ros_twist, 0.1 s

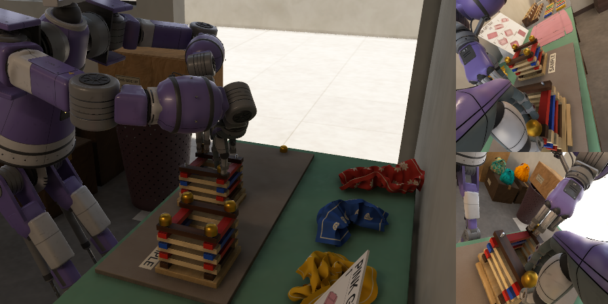R 517 -26 140, 0 0 -100, -53 85 0, 27, tips 15 26 124, 25 68 125, 7 68 126, -10 42 58. L 413 78 140, -1 1 -100, -53 85 1, 27, tips 15 -26 124, 23 -67 125, 6 -68 125, -10 -41 62. Base. Camera 922 -1007 634, -34 85 -39, 93 37 1

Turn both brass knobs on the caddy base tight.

right_twist: {linear: {x: 0.000, y: 0.000, z: 0.000}, angular: {x: 0.00, y: -0.01, z: 1.94}}
right_gripper: {position: 0.027}
right_thumb: {thumb_x: 0.000, thumb_y: 0.000, thumb_z: 0.000}
right_index: {index_x: 0.000, index_y: 0.000, index_z: 0.000}
right_middle: {middle_x: 0.000, middle_y: 0.000, middle_z: 0.000}
right_ring: {ring_x: 0.000, ring_y: -0.006, ring_z: 0.015}
left_twist: {linear: {x: 0.000, y: 0.000, z: 0.000}, angular: {x: 0.02, y: -0.04, z: 1.95}}
left_gripper: {position: 0.027}
left_thumb: {thumb_x: 0.000, thumb_y: 0.000, thumb_z: 0.000}
left_index: {index_x: 0.000, index_y: 0.000, index_z: 0.000}
left_middle: {middle_x: 0.000, middle_y: 0.000, middle_z: 0.000}
left_ring: {ring_x: 0.000, ring_y: 0.000, ring_z: 0.000}
cmd_vel: {linear: {x: 0.000, y: 0.000}, angular: {z: 0.00}}
